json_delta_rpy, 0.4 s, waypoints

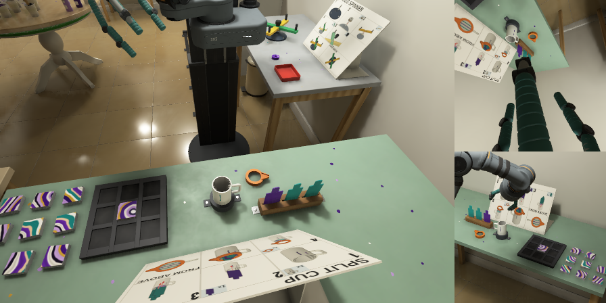R 460 -227 1209, 49 56 -67, -81 2 -58, 96. Camera 1018 -137 1427, -63 12 -76, 19 98 0

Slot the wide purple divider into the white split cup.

{"arm": {"position": {"x": 63.6, "y": 67.3, "z": -18.0}, "rotation": {"roll": -23.3, "pitch": -7.2, "yaw": 20.2}, "grip": 0.30}}
